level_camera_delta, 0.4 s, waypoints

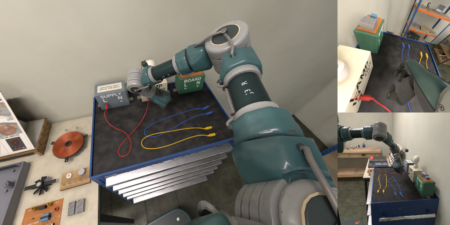R -47 539 493, -17 94 31, 98 17 1, 12, tips 17 28 106, 17 66 107, 7 44 73, -10 40 62, -21 39 57. Base. Head -25 52. Camera 1565, 0 79 62, 100 0 0

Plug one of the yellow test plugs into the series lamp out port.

R585501450494574491501t500500500i499501500m500500502r500500503l501500502 B500500500
